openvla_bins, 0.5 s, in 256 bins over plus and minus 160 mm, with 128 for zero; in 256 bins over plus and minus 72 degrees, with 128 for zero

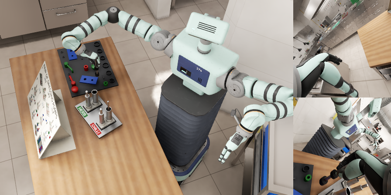R -279 -181 1762, 15 63 76, 94 15 -31, 1, tips 14 31 104, 18 44 104, 4 45 106. L 334 227 1321, -6 59 80, 62 -61 50, 81, tips 13 10 103, 18 -89 104, 3 -90 105. Base. Camera 1544, 6 -59 -81

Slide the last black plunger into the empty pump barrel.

126 187 66 128 127 129 0 128 128 128 128 128 128 128 128 128 128 128 128 128 128 128 255 128 128 128 128 128 128 128 128 128 128 128 128
